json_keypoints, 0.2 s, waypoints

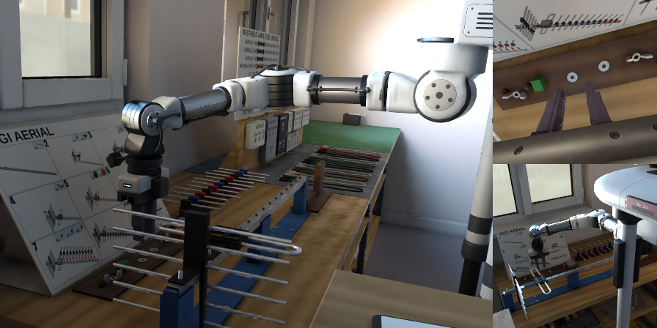R 761 273 67, -1 -1 -100, -2 -100 1, 28. Base. Camera 282 1065 410, 32 -92 -21, -94 -34 6
{"arm": {"points": [762.5, 274.1, 187.3, 761.7, 297.0, 67.0, 760.9, 248.6, 67.5]}, "base": [0.0, 0.0, 0.000]}

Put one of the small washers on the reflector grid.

{"arm": {"points": [762.8, 274.4, 175.9, 762.7, 297.5, 55.7, 761.9, 249.1, 56.1]}}
